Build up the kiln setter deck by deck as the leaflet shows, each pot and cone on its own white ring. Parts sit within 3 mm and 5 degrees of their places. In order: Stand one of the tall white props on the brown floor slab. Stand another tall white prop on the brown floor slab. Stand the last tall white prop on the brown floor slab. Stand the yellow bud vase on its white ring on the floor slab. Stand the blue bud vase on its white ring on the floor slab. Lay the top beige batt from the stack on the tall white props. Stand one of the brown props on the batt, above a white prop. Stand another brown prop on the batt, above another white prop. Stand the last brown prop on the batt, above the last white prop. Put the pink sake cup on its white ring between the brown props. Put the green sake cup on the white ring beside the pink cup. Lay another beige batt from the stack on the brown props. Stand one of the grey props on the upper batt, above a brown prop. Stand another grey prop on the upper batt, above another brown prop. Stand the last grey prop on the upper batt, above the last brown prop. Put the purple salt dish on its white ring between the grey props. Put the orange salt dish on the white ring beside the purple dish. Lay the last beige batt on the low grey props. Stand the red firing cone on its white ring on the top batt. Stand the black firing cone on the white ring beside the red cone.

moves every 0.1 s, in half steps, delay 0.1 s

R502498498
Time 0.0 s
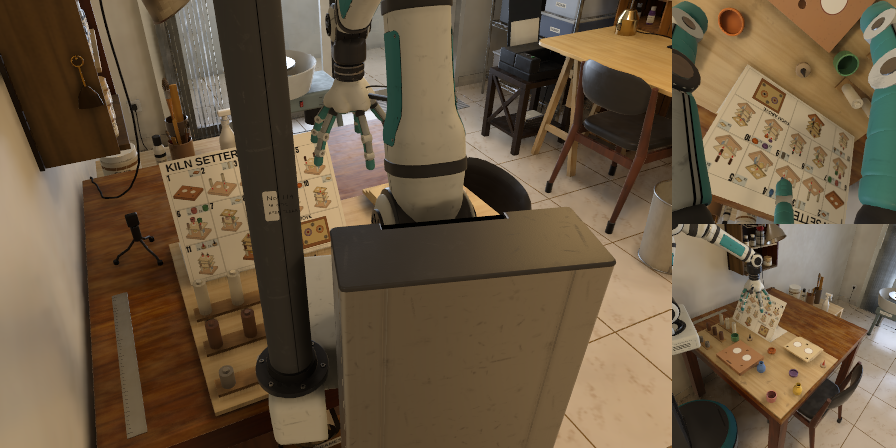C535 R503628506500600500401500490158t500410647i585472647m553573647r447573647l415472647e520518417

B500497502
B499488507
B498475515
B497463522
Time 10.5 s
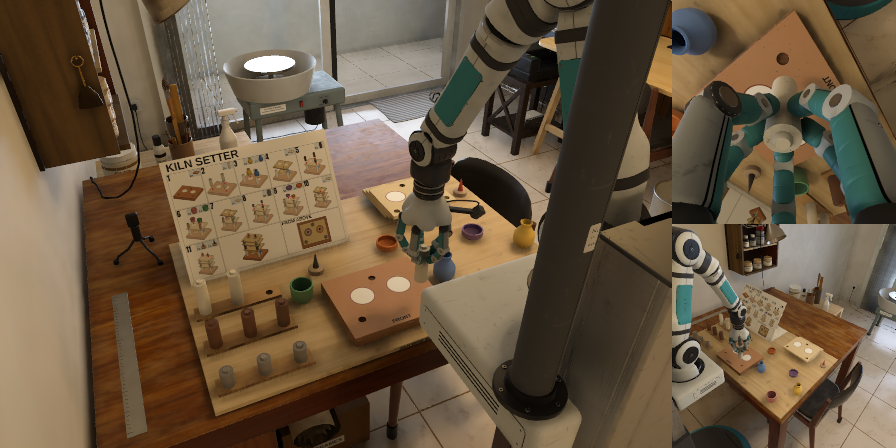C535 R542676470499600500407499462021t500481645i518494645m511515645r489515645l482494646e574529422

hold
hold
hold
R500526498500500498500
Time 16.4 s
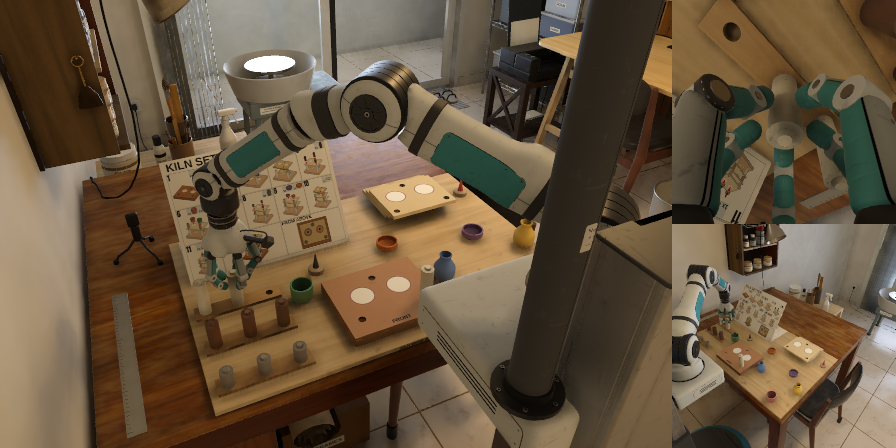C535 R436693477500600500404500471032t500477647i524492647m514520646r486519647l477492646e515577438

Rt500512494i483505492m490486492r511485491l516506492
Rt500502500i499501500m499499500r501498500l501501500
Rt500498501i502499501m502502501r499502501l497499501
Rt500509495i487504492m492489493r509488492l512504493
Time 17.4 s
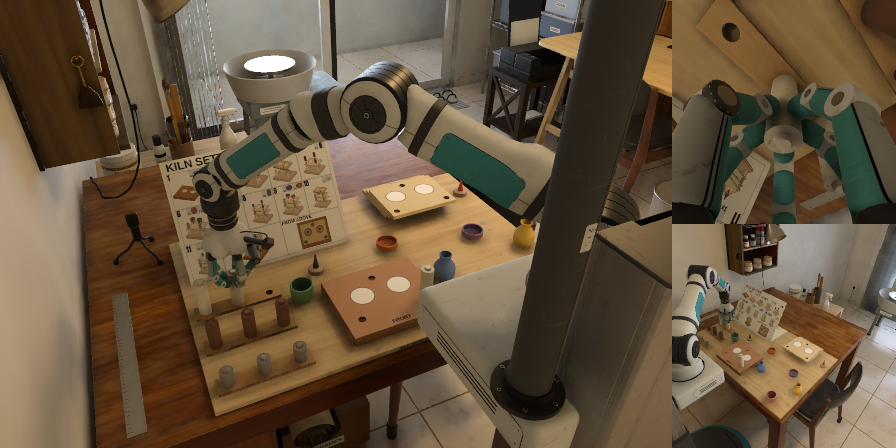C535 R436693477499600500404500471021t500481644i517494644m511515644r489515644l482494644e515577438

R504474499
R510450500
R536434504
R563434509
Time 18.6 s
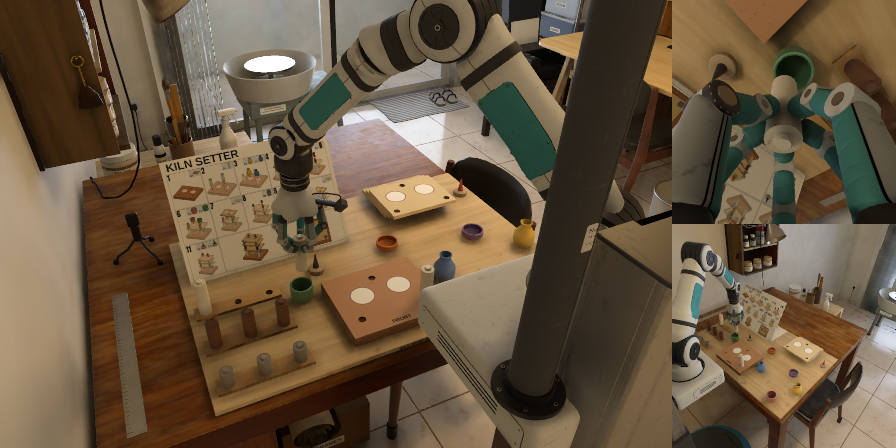C535 R479675484499600500404499471021t500481644i517494644m511515644r489515644l482494644e542546436

R605498514
R603500514
R601502513
R597504515
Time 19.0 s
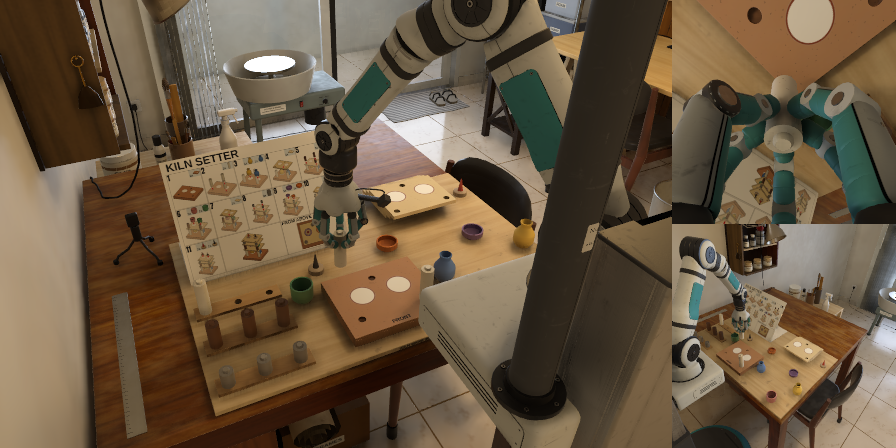C535 R501675487499600500404499471021t500481644i517494644m511515644r489515644l482494644e552540436

R581504512
R560502506
R532500503
hold
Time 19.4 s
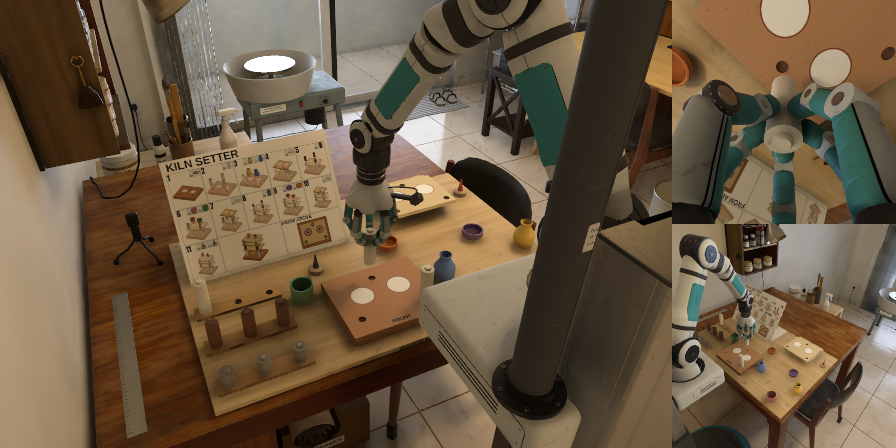C535 R514676489499600500404499471021t500481644i517494644m511515644r489515644l482494644e558538437

R502498498
hold
R502502498
R500526498
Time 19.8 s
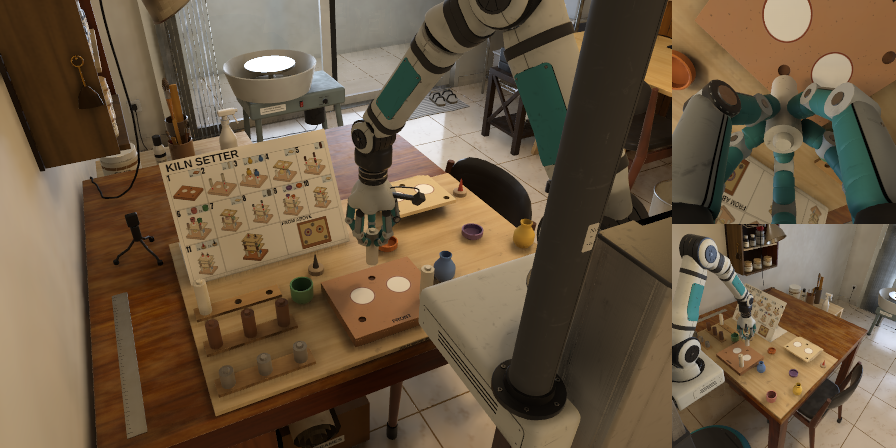C535 R514677489499600500404499471021t500481644i517494644m511515644r489515644l482494644e558538437

R500550498502500498500
R500550498
R502536498
R504524499
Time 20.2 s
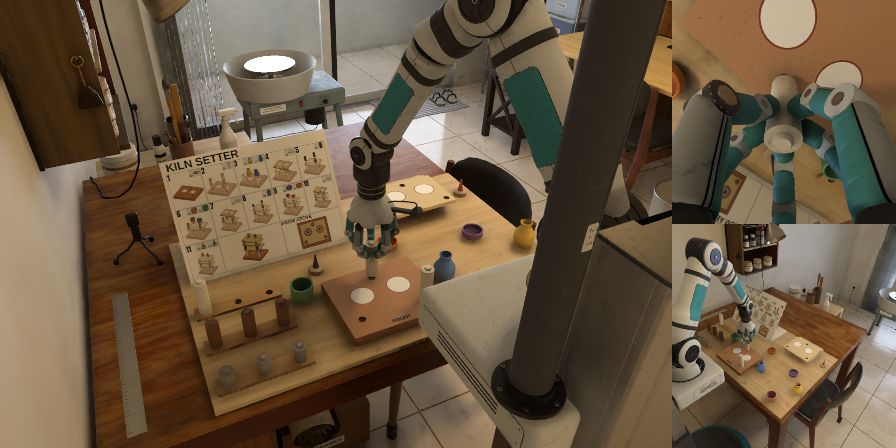C535 R513687489500600501404501471021t500481644i517494644m511515644r489515644l482494644e553542442

R504516499i469510476m481473476r519471474
R502508498
hold
hold
Rt500513493i483506490m490485490r511484489l518506489
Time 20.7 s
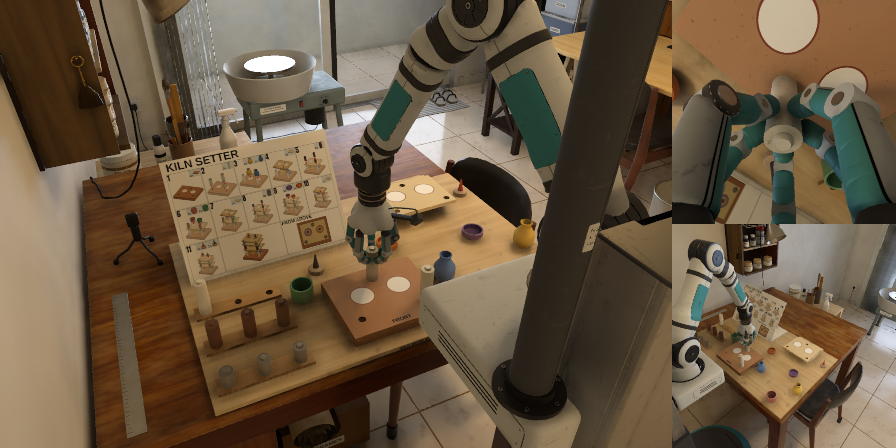C535 R513689489500600501404501471022t500480645i518494644m511515644r489515645l481494644e552543443

Rt500501500i499500500m500499500r500499500l501500500
R502500498t500499500i501500500m500501500r500501500l499500500
hold
Rt500500499i500500499m500500499r500500499
Rt500500499m500500499l500500499
Rt500498500i502500500m501502500r499501500l498499500
Rt500498500m501502500r498502500
Rt500498500i502500500
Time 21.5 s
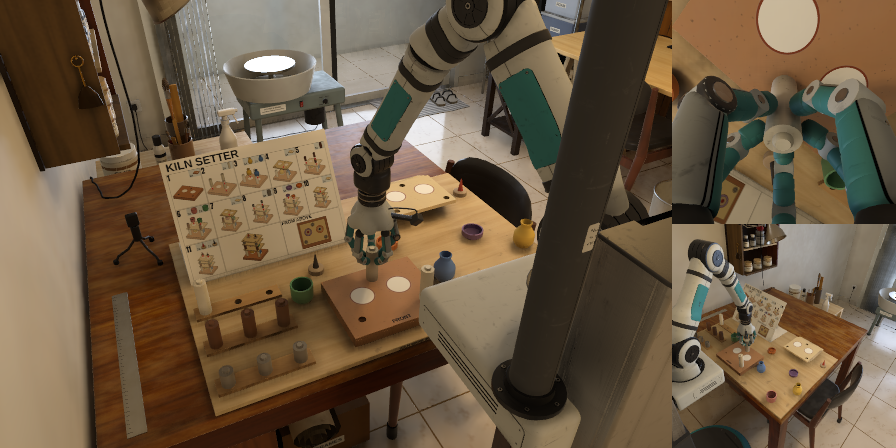C535 R513689488500600501404501471029t500477645i521493644m513518644r487518644l478493644e552543443

Rm501501500r498502500
Rt500498501i503499501m502503501r498503501l497499501
Rt500497502i504499502m503503502r498503502l496499502
R502492500t500495502i505498502m504505502r497505502l495498502
R502468500t500495501i505498501m504505502r497505501l495499501
R494442497t500496500l496499501
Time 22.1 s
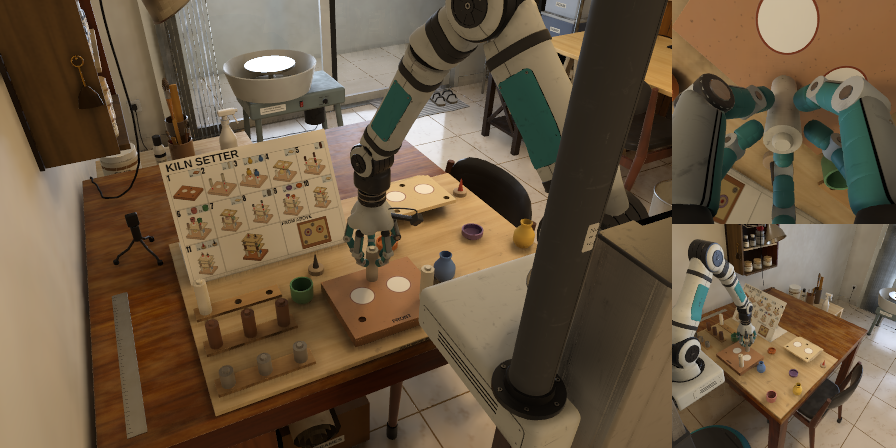C535 R513688489500600501404501471039t500472646i526492646m516522646r484522646l474491646e553542442

R463438490i503499501
R428450484t500499500
R404466479
R398480478
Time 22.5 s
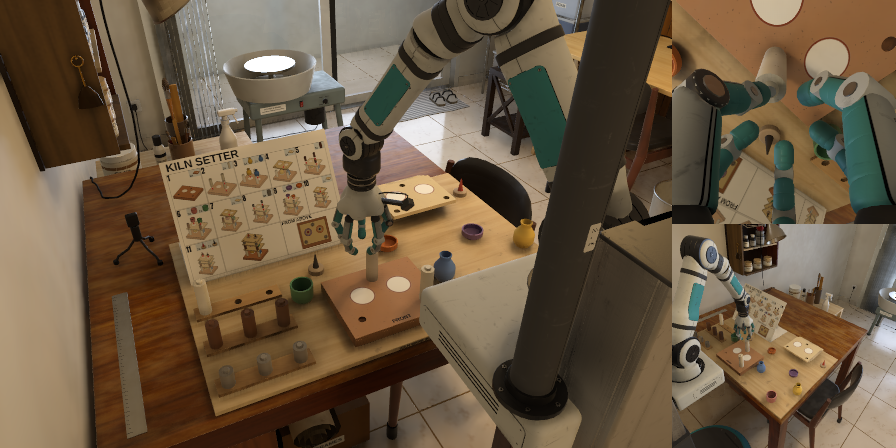C535 R503677486500600501404501471045t500469646i529490647m518525647r482525646l471491647e551540436

R398486478
R398490478
R396492478
R396496478
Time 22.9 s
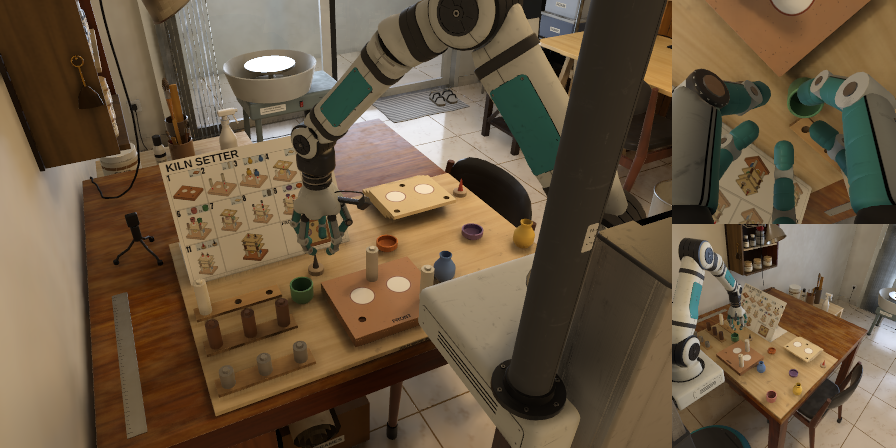C535 R480674482501600501404501471046t500469646i529490647m518525647r482525646l471491647e541546435

R396496480
R396498480498500502500
R398498478
R398500478
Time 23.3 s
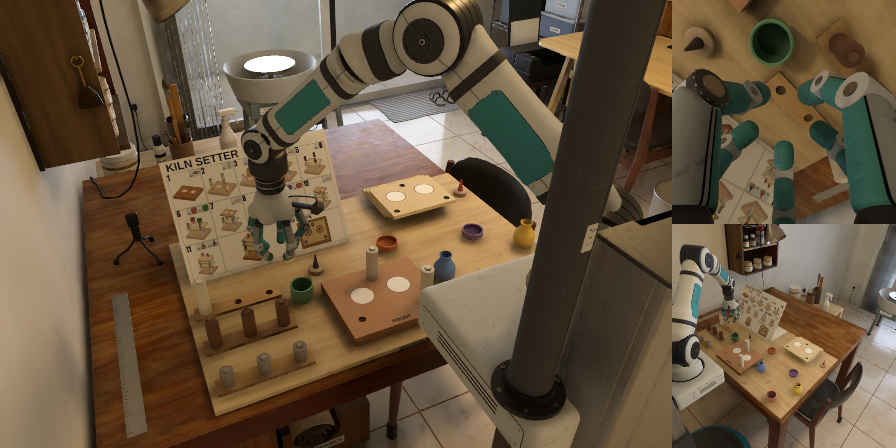C535 R457674478501600500404501471046t500469646i529490647m518525647r482525646l471491647e529556435

R396500478
R396500478
R398500478
R404502479
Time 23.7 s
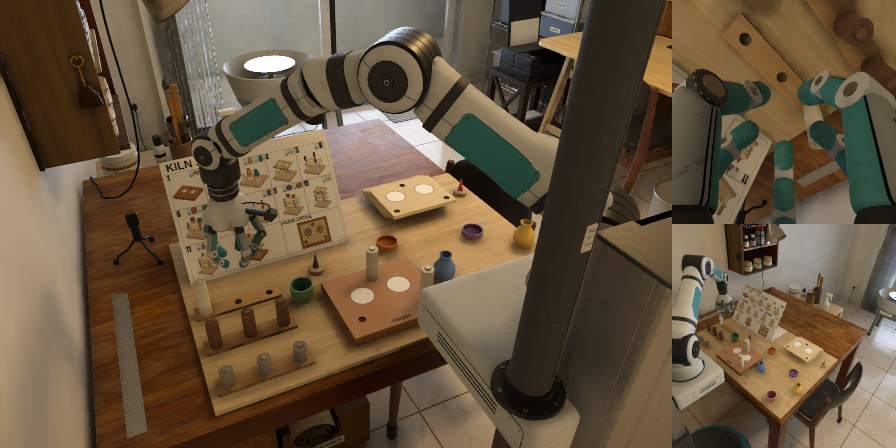C535 R434674473501600500404501471046t500469646i529490647m518525647r482525646l471491647e516570434

R420502482
R441500488
R471498493
hold
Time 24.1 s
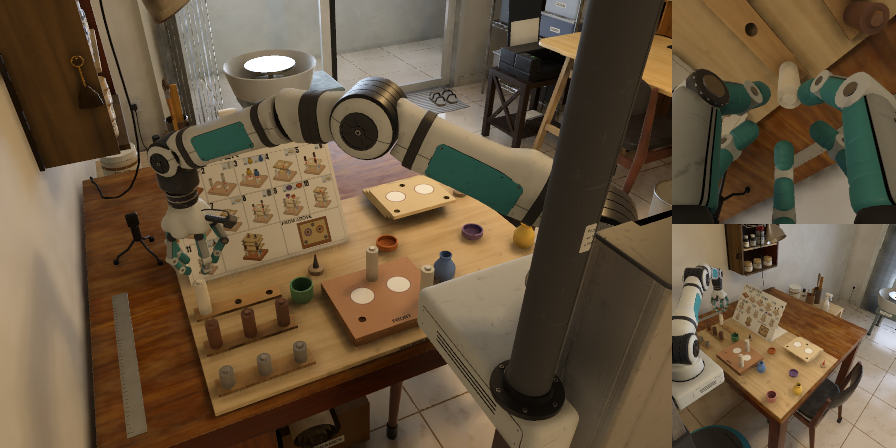C535 R418675470501600500404501471046t500469646i529490647m518525647r482525646l471491647e509584433

hold
hold
R505528497500500502500
R505558497
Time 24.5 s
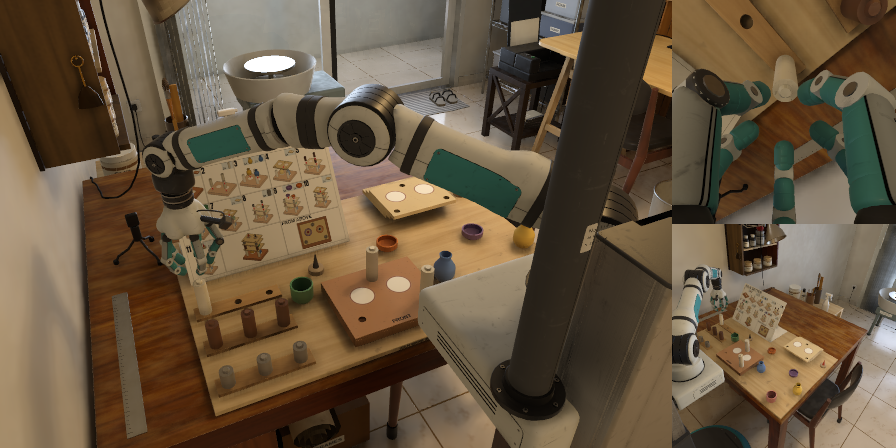C535 R418675470500600500404500471046t500469646i529490647m518525647r482525646l471491647e509584433

R505572497
R502564498t500501500i498501500m499499500r501499500l502501500
R504548499t500505500i494502500m497496500r503496500l505502500
R504530499t500508500i491503500m495493500r505493500l508503500
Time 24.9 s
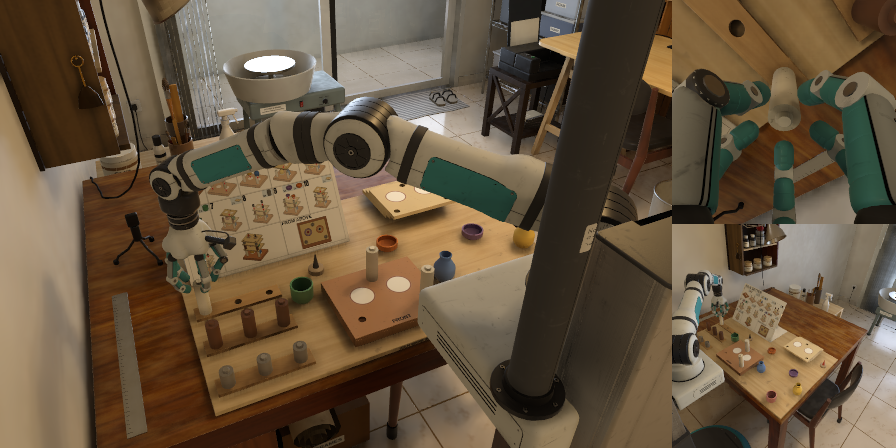C535 R418690470500600500404500471044t500470646i529491647m518524647r482525646l472491647e507591434

R502512498t500510500i494502500m494491500r506492500l505501500
Rt500505500i494502500m497496500r503496500l505501500
Rt500504500i495502500m497496500r503496500l505501500
Rt500506497i490503495m494492495r505493495l510503495
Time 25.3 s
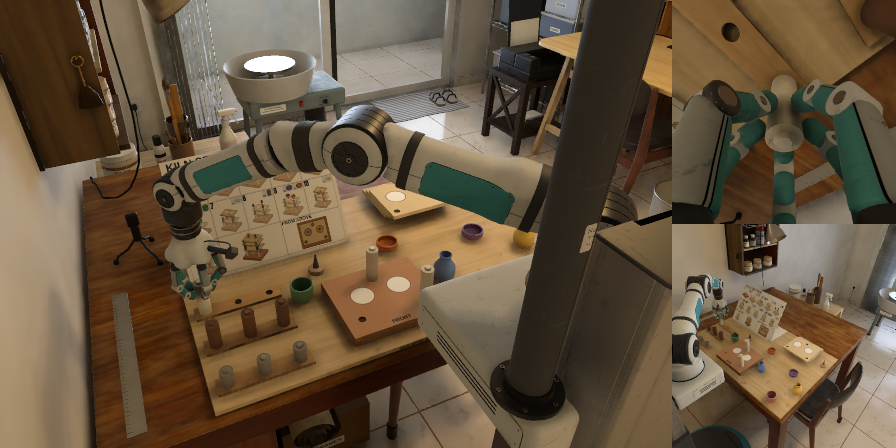C535 R418693470500600500404500471027t500479647i521493647m513517647r487518647l479493647e507592434

Rt500512493i483506489m489485490r510486490l517506490
Rt500512493i483505489m489486489r510486490l516506490
Rt500510494i485505491m491487491r509488492l514505491
Rt500511494i484505491m490486491r510486491l516506491
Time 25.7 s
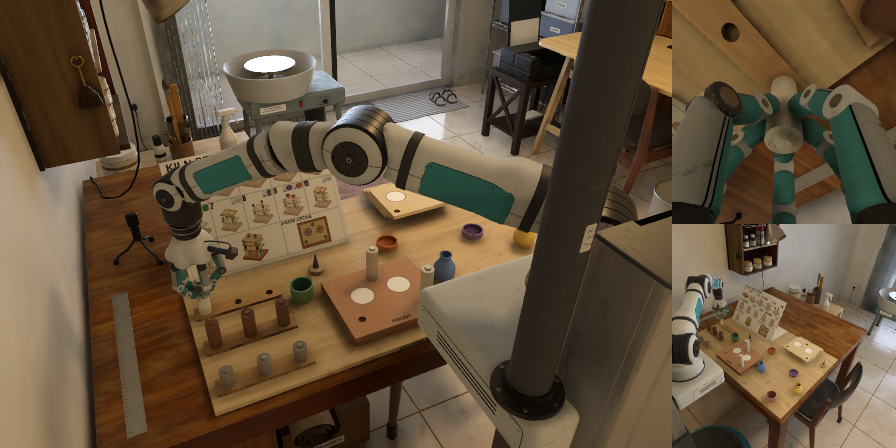C535 R418693470500600500404500471022t500481645i518494646m511515646r489516645l482494646e507593434

Rt500512494i483505490m490485490l517506490
Rt500512493i482506489m489485489r511485489
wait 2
R504496499
Rt500513493m489484489r511484489l518507489
Ri481506489
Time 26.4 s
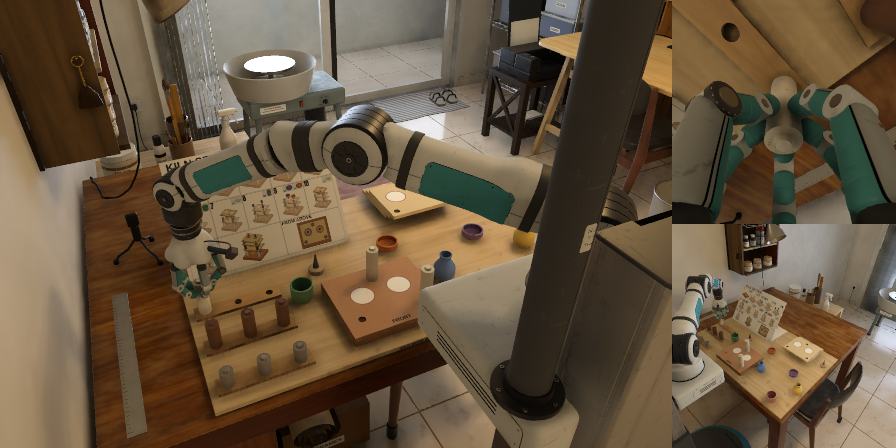C535 R418693470500600500404500471022t500481645i518494646m511515645r489516645l482494645e507592434

hold
R502496498
hold
R504482499
R506460499
R517436497
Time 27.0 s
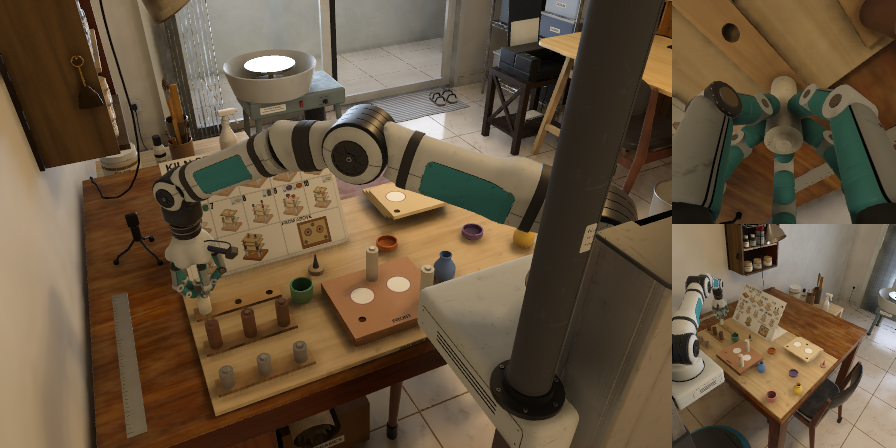C535 R419691470500600500404500471022t500481645i518494646m511515646r489516645l482494645e508590434

R536418492t500514492i480506488m488483488r512483488l520507488
R559418490t500516491i478507485m486481485r513481486l522508486
R581434488t500518489i475508483m484479483r515479484l525509483
R596454484t500519489i474508482m484478482r515478483l526509482
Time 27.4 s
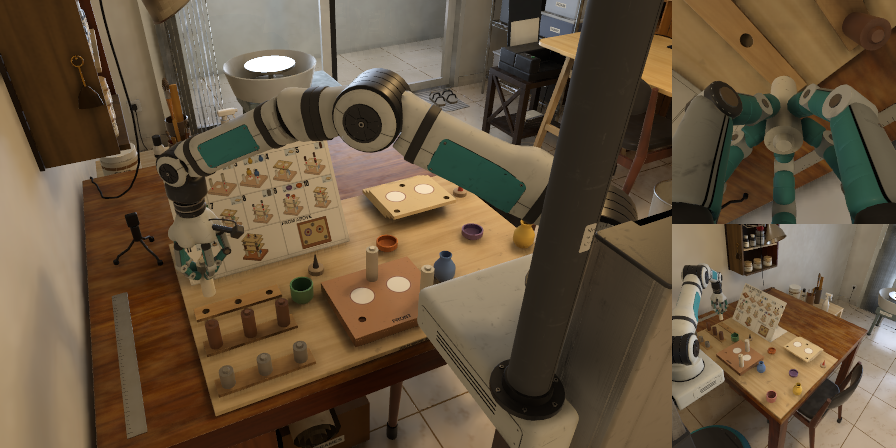C535 R427676468499600500404499471022t500481645i518494645m511515645r489516645l482494645e516569432

R603466481
R605478481
R607488482
R607494482
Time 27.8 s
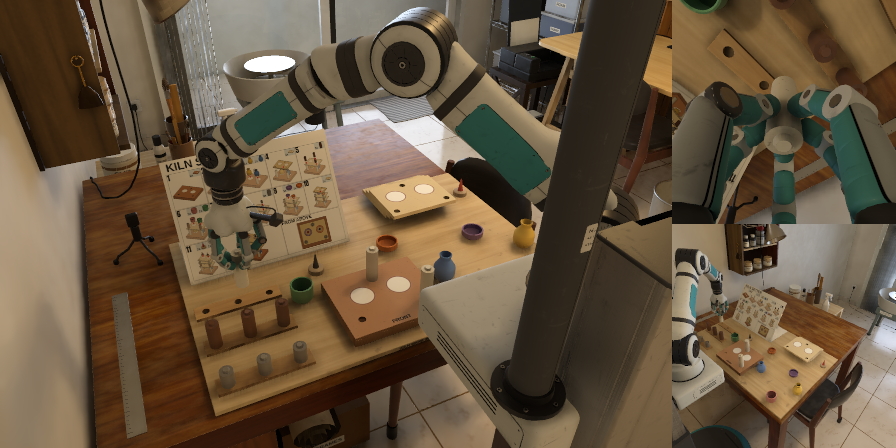C535 R449670465499600500404499471022t500482645i517494645m511515645r489515645l482494645e530551428

R607498482
R607502482
R607506482t500518489i475508483l525509483
R607508482
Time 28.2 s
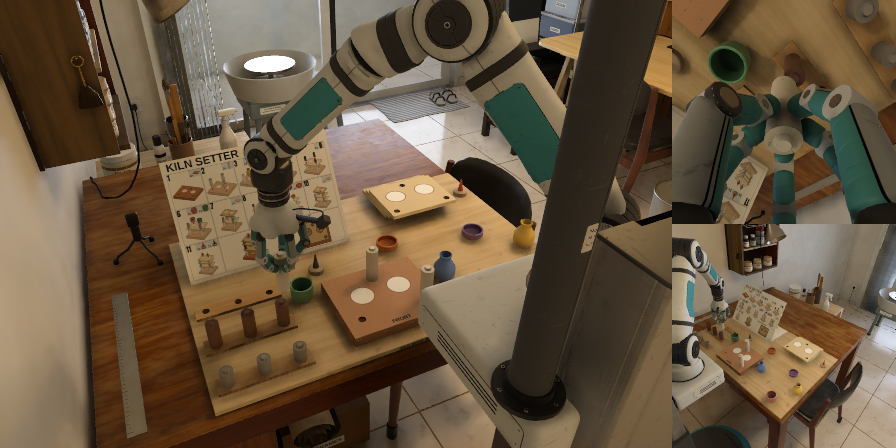C535 R471671461499600500404499471022t500482645i517494645m511515645r489515645l482494645e543541425

R607510482
R607512482
R605516481
R592514483
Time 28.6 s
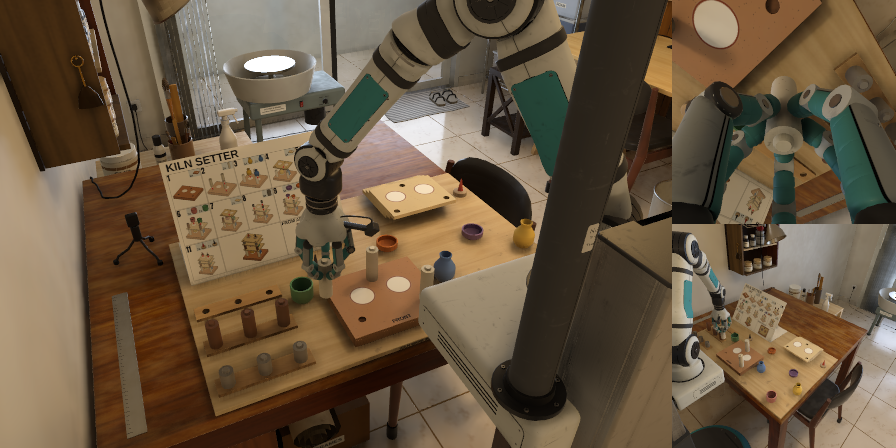C535 R494674457499600500404499471022t500481645i517494645m511515645r489515645l482494645e554534422

R571512488
R544506491
R521502496
hold
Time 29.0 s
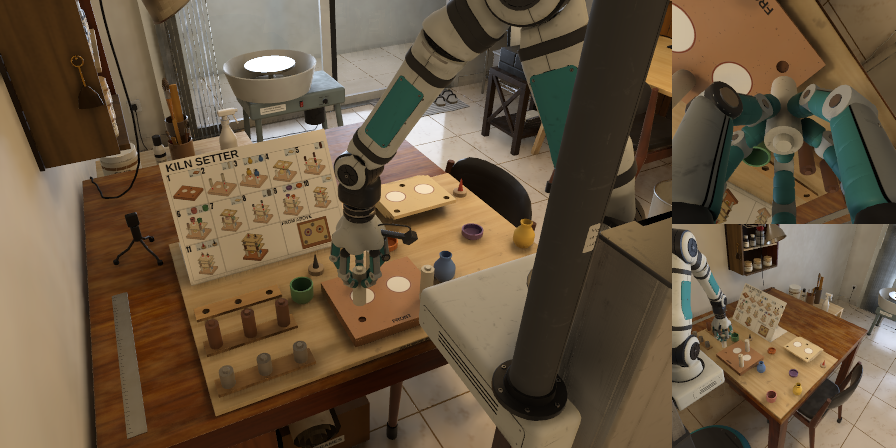C535 R506676455499600500404499471022t500481645i517494645m511515645r489515645l482494645e558532421

hold
hold
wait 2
R502500500
hold
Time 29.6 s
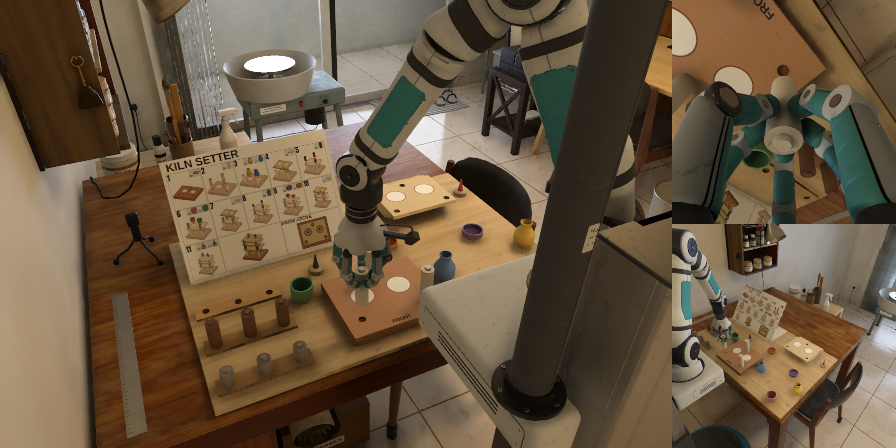C535 R506677455500600500404500471022t500481645i517494645m511515645r489515645l482494645e558532421

hold
hold
R502526498
R502552498
R502554498
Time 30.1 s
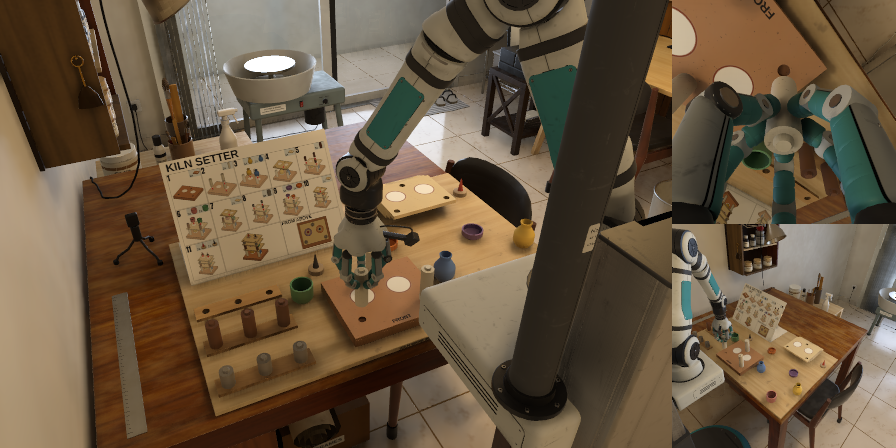C535 R506681455500600500404500471022t500481645i517494645m511515645r489515645l482494645e554535424

R502538500
R504524499
R504518499
hold
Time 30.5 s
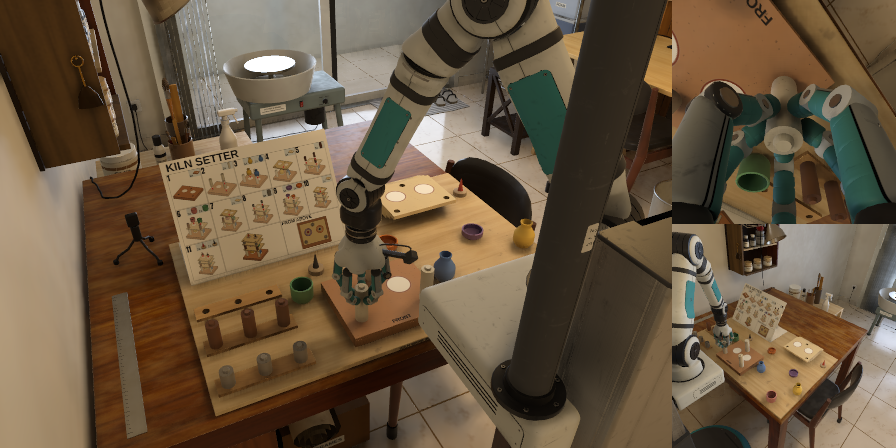C535 R506689455500600500404500471022t500481645i517494645m511515645r489515645l482494645e549538427

hold
Rt500519489i474507483m484477482r515477483l525510483
R502502500
Rt500515492i480506488m488482487r512482488l520508488
Rt500505498i493502497m495494497r504494497l507503497
Rt500499500i500501500m500501500r500501500l500499500
Ri501500500
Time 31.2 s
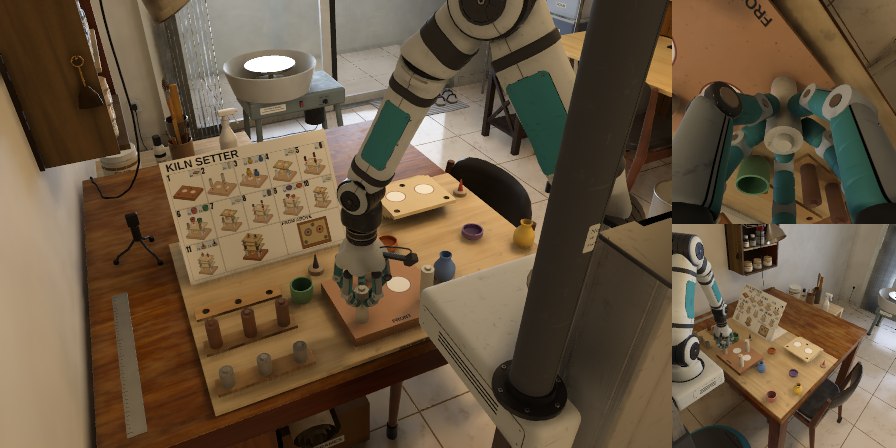C535 R506689455500600500404500471025t500480646i519494646m512516646r488517646l481493646e549538427

R502502498t500499499m500500499r500500499l500500499
Ri500500499m500500499r499500499l499500499
Rt500497500i502499500m501502500r498502500l497500500
Rt500494501i506498500m504505501r496505501l494499501
Rt500493501i507498500m504506501r496505501l494499501
R502498500t500496501i505498501m503504501
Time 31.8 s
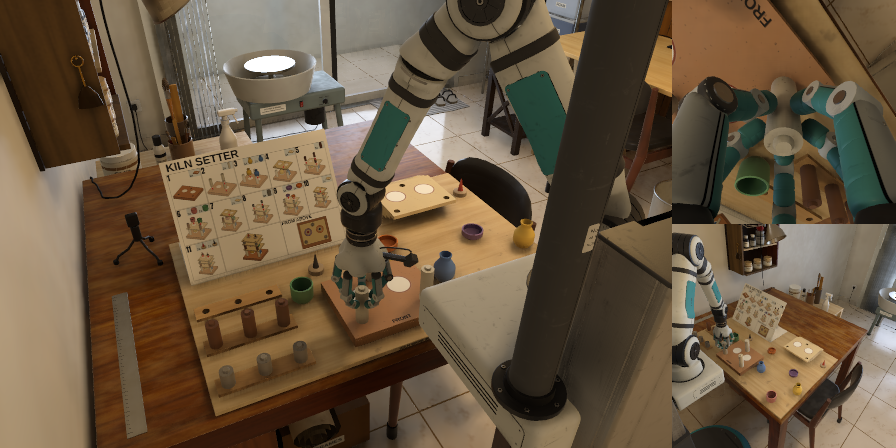C535 R506690455500600500404500471034t500475646i523493646m514520646r486520646l477492646e549538427

hold
hold
hold
R502468498t500496500i504499500m502503500r498503501l496499500
